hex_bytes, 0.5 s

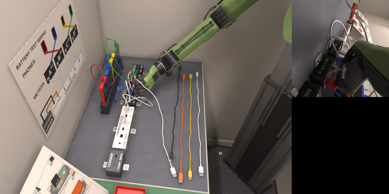R -63 772 793, -92 39 5, -6 -1 -100, 2, tips 17 34 106, 18 57 109, 6 45 64, -10 43 57. Base. Camera 824, 0 73 69, 100 0 0

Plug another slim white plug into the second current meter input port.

819800809800800800FFF80182C7EE80E7D87EC8007FF7EF8007FF7F1800800800
